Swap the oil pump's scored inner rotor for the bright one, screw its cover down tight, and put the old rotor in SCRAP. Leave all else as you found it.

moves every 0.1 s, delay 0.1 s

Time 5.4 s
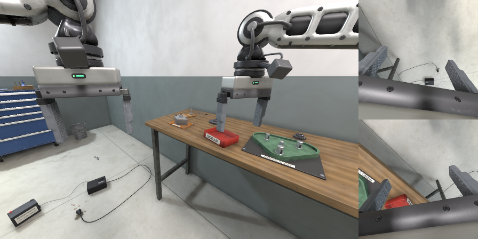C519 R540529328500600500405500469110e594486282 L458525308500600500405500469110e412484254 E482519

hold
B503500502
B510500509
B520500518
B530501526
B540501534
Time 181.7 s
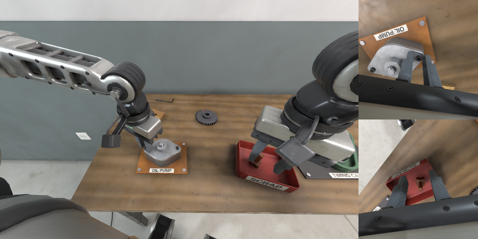C544 R547564286500600500417500556040e612502254 L474580307500600500405500531019e403511310 E519544

L500500500500441500500
L500500500500441500500e500496499
L500500500500441500500
L500500500500441500500
L500500500500441499500e500495498
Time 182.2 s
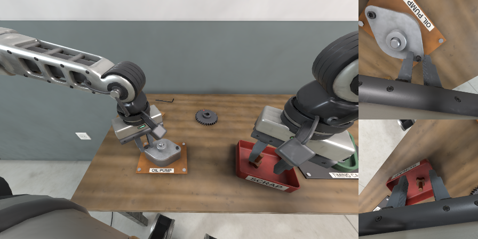C544 R547564286500600500417500556040e612502254 L474580307500600500430500429019e404509310 E519544

L500500500500441499500
L500500499500441500500
L500500500500441500500
L500500500500441500500e501496500
L500500500500441500500
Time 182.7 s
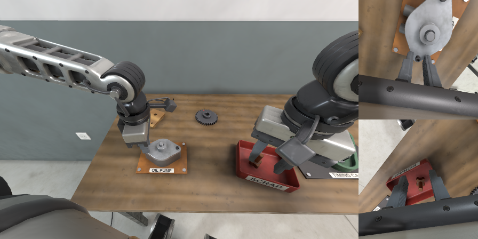C544 R547564286500600500417500556040e612502254 L474580307500600500533500405019e404508309 E519544

L500500500500441500500
L500500500500441500500e501496499
L500500500500441500500
L500499500500441500500
L500500500500441500500e500494499
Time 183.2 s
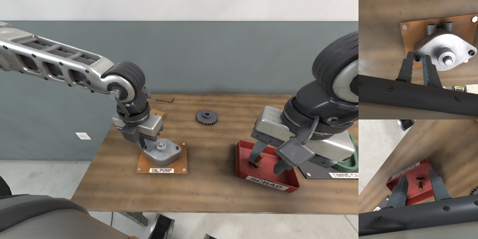C544 R547564286500600500417500556040e612502254 L474580307500600500599500487019e404506309 E519544

L500500500500441500500
L500500500500442500500
L500500500500441500500e501498500
L500500500500449500481
L500500500500490500500e499497499
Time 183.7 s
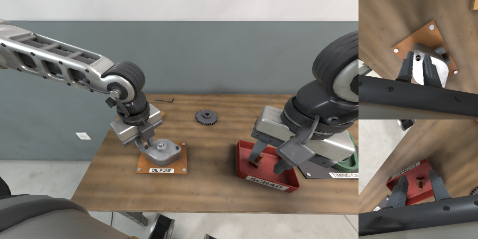C544 R547564286500600500417500556040e612502254 L474580307500600500557500582019e405504309 E519544

L500500500500534500500
L500500500500555500500
L500500500500559500500e499503501
L500500500500559500500
L500500501500559500500
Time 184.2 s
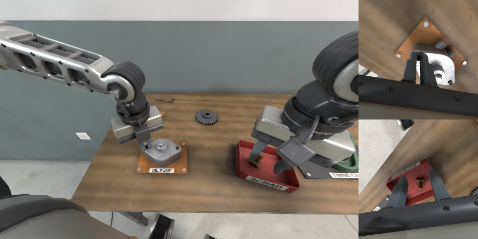C544 R547564286500600500417500556040e612502254 L474580307500600500597500526008e405506309 E519544

L501500501500559500500e499504501
L501500501500559500500
L501500501500559500500e499500500
L501500500500559499500
L501500500500559499500
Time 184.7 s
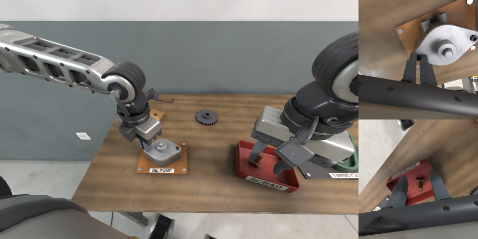C544 R547564286500600500417500556040e612502254 L474580307499600500566500425008e404507309 E519544

L501500500500559499500e501502500
L501500500500559500500
L502500500500559500500
L502500500500559499500e499503500
L501500500500559499500
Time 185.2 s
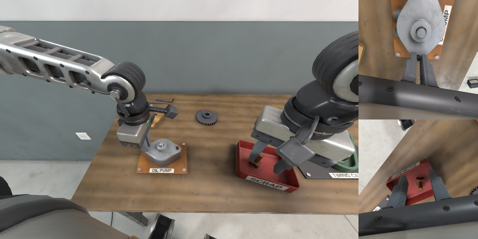C544 R547564286500600500417500556040e612502254 L474580307499600500463500407008e404509309 E519544

L501500499500558500500
L501500499499558500500e500502501
L501500499499559500500
L501500499500559500500
L501500499500559500500e500501500
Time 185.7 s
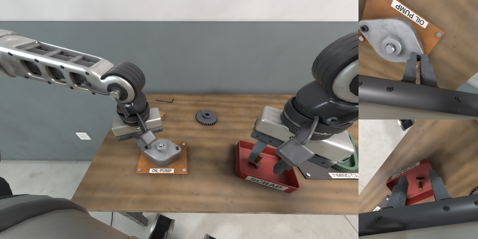C544 R547565286500600500417500556040e612502254 L474580307500600500400500491008e403511310 E519544

L501500499499559500500
L501500499499559500500
L500500499500559500500e500501500
L500500499500559500500
L500500499500555500500
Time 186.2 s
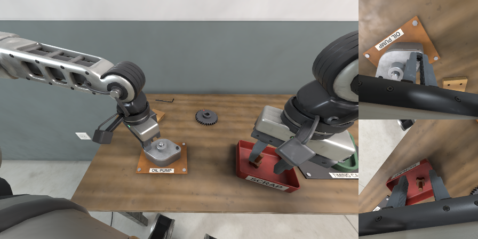C544 R547564286500600500417500556040e612502254 L474580307500600500448500585008e403512310 E519544

L500500499500534500500
L500500500500512500500
hold
L500500500500500500500
L500500500500496500511
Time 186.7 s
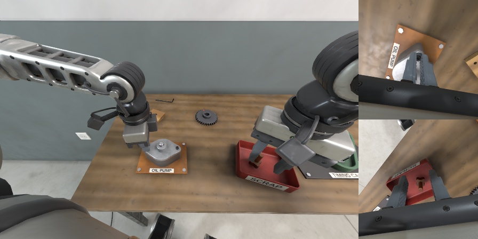C544 R547564286500600500417500556040e612502254 L474580307500600500487500599008e403513310 E519544

L500500500500476500500e502497500
L500500500500454500500
L500500500500443500500e502497500
L500500500500441500500
L500500500500441500500e501497500
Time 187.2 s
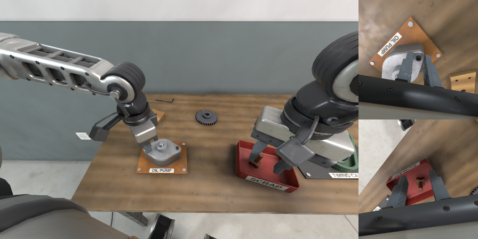C544 R547564286500600500417500556040e612502254 L474580307500600500427500568019e403511310 E519544

L500500500500441500500
L500500500500441500500e499495499
L500500500500441499500
L500500500500441499500
L500500500500441500500e501497500
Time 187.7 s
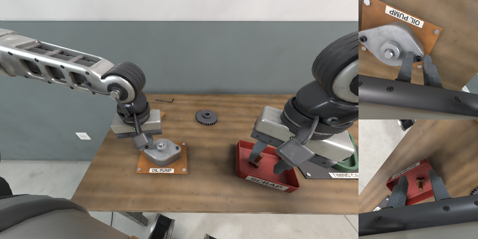C544 R547564286500600500417500556040e612502254 L474580307500600500406500465019e403510310 E519544

L500500500500442500500
L500499500500442500500
L500500500500441500500e501497500
L500500500500441500500
L500500500500441500500e501495499
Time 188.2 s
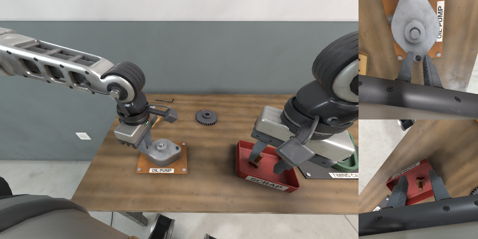C544 R547564286500600500417500556040e612502254 L474580307500600500489500401019e404509310 E519544

L500500500500441499500
L500500500500441500500
L500500500500441500500e501496500
L500500500500441500500
L500500500500441500500
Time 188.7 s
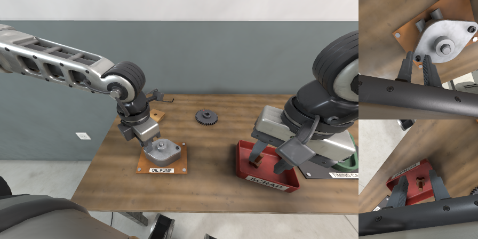C544 R547564286500600500417500556040e612502254 L474580307500600500584500446019e404507309 E519544

L500500500500441500500e501495499
L500500500500442500500
L500500499500442500500
L500500500500441500500e501497500
L500500500500441500500
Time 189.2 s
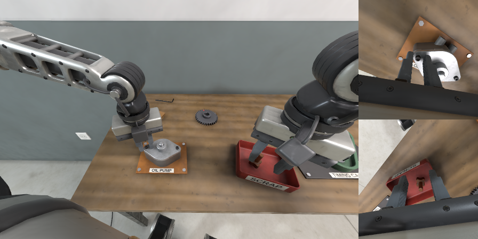C544 R547564286500600500417500556040e612502254 L474580307500600500586500551019e405505309 E519544

L500500500500449500481e502495499
L500500500500490500500
L500500500500534500500
L500500500500555500500e499503501
L500500500500559500500
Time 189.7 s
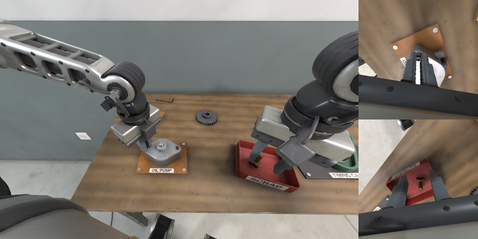C544 R547564286500600500417500556040e612502254 L474580307500600500576500565009e405505309 E519544

L500500500500559500500
L501500500500559500500e500502500
L501500500500559500500
L501500500500559500500
L501500500500559500500e499502501
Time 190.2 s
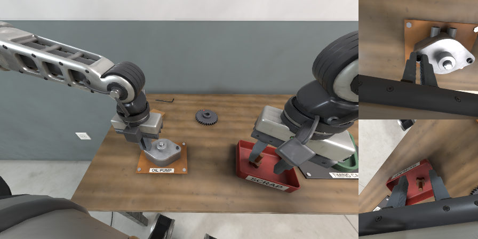C544 R547564286500600500417500556040e612502254 L474580307500600500592500461009e404507309 E519544

L501500500500559500500
L501500500500559500500
L501500500500559500500e499503501
L501500500500559500500
L501500500500559500500e500500500
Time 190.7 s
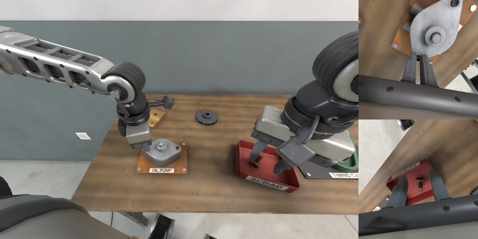C544 R547564286500600500417500556040e612502254 L474580307499600500506500400009e404509310 E519544

L501500500499559499500
L501500500499559500500
L501500500500558500500e500501501
L501500499500559500500
L501500499500559500500
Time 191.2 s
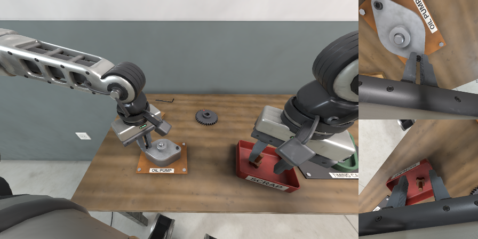C544 R547564286500600500417500556040e612502254 L474580307500600500414500450009e404510310 E519544

L501500499500559500500e499502500
L501500499499559500500
L501500499499559500500
L501500499500559500500e500502501
L501500499500559500500
